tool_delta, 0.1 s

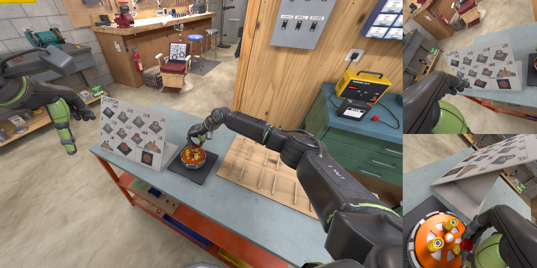R -24 544 512, 0 100 1, -94 0 33, 15, tips 15 33 123, 24 62 125, 6 63 125, -9 40 63, -21 39 57. L -277 230 263, 1 100 0, 22 0 -97, 96, tips 15 12 123, 21 -106 124, 4 -106 125, -13 -107 122, -28 -104 102. Base. Camera 656, 0 67 74, 100 0 0

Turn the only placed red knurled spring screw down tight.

R501500498500500536486t502515495i498490497m499489496r500500497l501501497 L500500500500500500500 B500500500
